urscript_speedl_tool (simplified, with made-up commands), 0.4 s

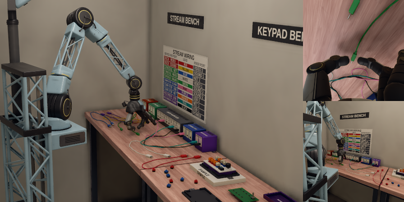R -83 784 2652, 5 100 -1, 70 -2 71, 21, tips 0 -23 158, 30 125 157, 0 21 160, -30 125 157. Base. Camera 818, 0 23 97, 100 -1 0

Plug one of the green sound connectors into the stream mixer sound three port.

speedl(in_tool([0.008, 0.011, 0.023, -0.06, -0.40, 0.41]), a=5)
rq_move(221)
set_thumb([0.000, 0.000, 0.000])
set_index([0.000, 0.000, 0.000])
set_middle([0.000, 0.000, 0.000])
set_ring([0.000, 0.000, 0.000])
set_base([0.000, 0.000, 0.000])
